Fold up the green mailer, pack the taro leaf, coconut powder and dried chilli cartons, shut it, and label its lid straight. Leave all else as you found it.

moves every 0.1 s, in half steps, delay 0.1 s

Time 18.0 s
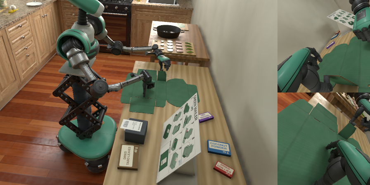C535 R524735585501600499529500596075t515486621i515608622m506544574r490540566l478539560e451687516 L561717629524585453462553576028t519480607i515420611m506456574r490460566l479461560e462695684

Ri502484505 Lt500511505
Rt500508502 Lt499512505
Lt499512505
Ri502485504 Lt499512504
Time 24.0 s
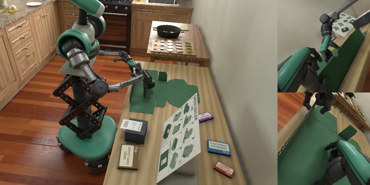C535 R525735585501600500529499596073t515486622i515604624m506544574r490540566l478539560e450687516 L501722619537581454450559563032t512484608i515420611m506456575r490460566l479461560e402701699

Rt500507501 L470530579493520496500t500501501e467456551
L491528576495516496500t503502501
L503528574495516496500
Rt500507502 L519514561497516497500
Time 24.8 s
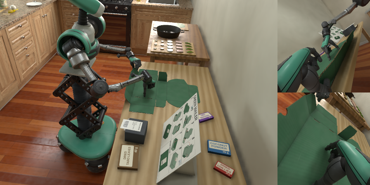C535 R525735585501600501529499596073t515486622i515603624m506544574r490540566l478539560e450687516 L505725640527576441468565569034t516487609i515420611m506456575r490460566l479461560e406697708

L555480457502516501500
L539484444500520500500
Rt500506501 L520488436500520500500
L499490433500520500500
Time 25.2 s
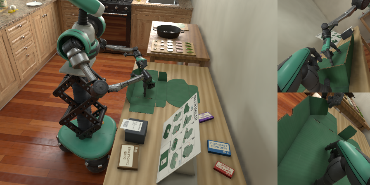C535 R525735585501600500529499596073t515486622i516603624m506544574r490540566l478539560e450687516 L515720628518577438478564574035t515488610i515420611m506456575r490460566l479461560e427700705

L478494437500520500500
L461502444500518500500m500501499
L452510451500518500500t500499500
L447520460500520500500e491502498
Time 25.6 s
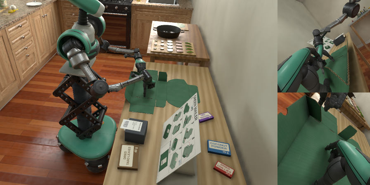C535 R525735585501600500529500596072t515486622i516604624m506544574r490540566l478539560e450687516 L507720616509577437489564576034t515487609i515420611m506456574r490460566l479461560e430701702

L444528471499518502500
L468512486
L520472504504496501500
Rt499506501i502488503 L560442525510488501500t501500500
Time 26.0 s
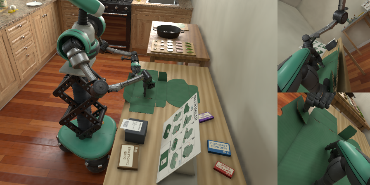C535 R525735585501600500529500596072t515487622i516604624m506544574r490540566l478539560e450687516 L501720612505577437494563577033t514486609i515420611m506457574r490460566l479461560e429701703

L571436547516486503500
L563448564520486504500
L555462578523488504500
L548482588523490504500
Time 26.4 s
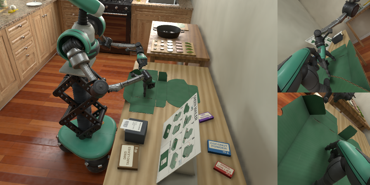C535 R525735585501600500529500596072t515487622i515604624m506544574r490540566l478539560e450687516 L513710623509584447486554583033t515486609i515420611m506457574r490460566l479461560e436696708

Rt500506502 L545506593522492505500
L542522593522492505500
L540530592522494505500
Ri503488503 L540532592523494504500
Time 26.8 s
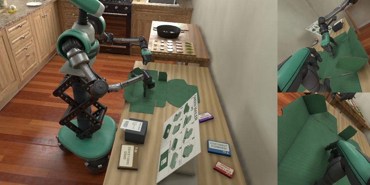C535 R525735585501600501529499596073t515486622i515603624m506544574r490540566l478539560e450687516 L522712644508592462479539590033t515486609i515420611m506457574r490460566l479461560e440688714

Rt500507501 L537538589525494505500
L532550580522496505500
Rt500506501 L526566569519498506500
L518574550515498504500
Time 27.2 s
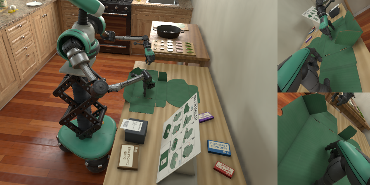C535 R525735585501600500529499596073t515486622i515604624m506544574r490540566l478539560e450687516 L529724665505598479475522594033t515486609i515420611m506457574r490460566l479461560e444684716

Rt500506502 L511572525509500502500
Rt500507502 L505562507
L503550500503500500500
Rt500507502 L503534497
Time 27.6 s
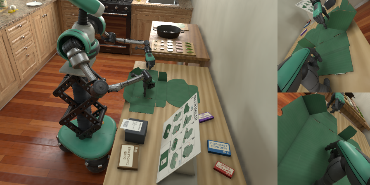C535 R525735585501600501529499596073t515486622i515603624m506544574r490540566l478539560e450687516 L530737669504598483475518595033t515486609i515420611m506457574r490460566l479461560e445687714

Rt500506501
Rt500506501 L501512498t500501501
hold
Lt500502502
hold
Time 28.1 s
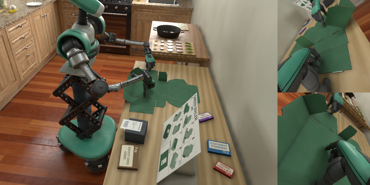C535 R525735585501600500529499596073t514486622i515604624m506544574r490540566l478539560e450687516 L530738669505599484475516595032t515486608i515420611m506457574r490460566l479461560e445687713

Rt501506502
Lt500503502
hold
Rt501506501
Lt500503503
Lt499503503
hold
Lt499504503
hold
hold
hold
hold
Rt502505501
Lt499505502
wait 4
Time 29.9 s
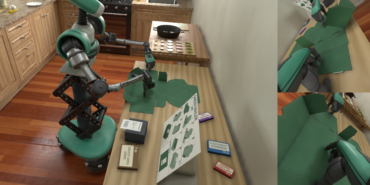C535 R525735585501600500529500596072t515487622i515604624m506544574r490540566l478539560e451687516 L530738668505599484475517595033t515486609i515420611m506457574r490460566l479461560e445687713

hold
Ri504487503
hold
L506512492500502503500
L516510482505506504500
L516510475506506502500t499504502
L507512470506504502500
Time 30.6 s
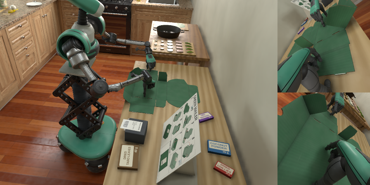C535 R525735585501600500529500596073t515486622i516604624m506544574r490540566l478539560e451687516 L532738666503599488477513597037t516490610i515420611m506457574r490460566l479461560e448687712

L499510476502502501500t499501502
L499508486493500499500t500499501
Ri503487503 L501498496483500499500t501498501
L500488503477500496500t502498500
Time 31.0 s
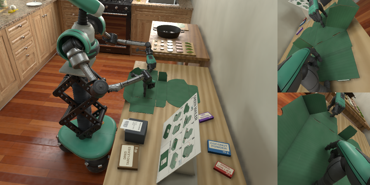C535 R525735585501600500529499596073t515486622i516604624m506544574r490540566l478539560e451687516 L532737663504599485478515596037t514490611i515420611m506457574r490460566l479461560e448688711

L500474503471502494500t502498500e485502506
L500462497467502493500t502498499
Ri502487503 L499456492467500493500t503497499
L497458485470500495500t503497498
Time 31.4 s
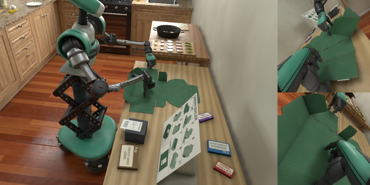C535 R525735585501600500529499596073t515486622i516604624m506544574r490540566l478539560e450687516 L532730663509593464479537591036t515490611i515420611m506457574r490460566l479461560e445688712

L497462476474500496500t503496498
L496468471477500496500t504496498
L496476468484500497500t504496498
L497486463490502499500t505497499
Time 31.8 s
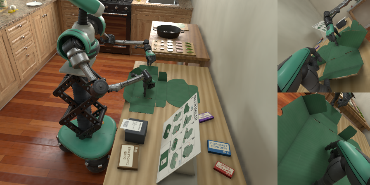C535 R525735585501600500529499596073t515486622i515603624m506544574r490540566l478539560e450687516 L531722660512586451481550584034t515487609i515420611m506457574r490460566l479461560e443690711

L497494461
L497502461
L499512486505496504500t503502502
L506520526518490507500t503503503
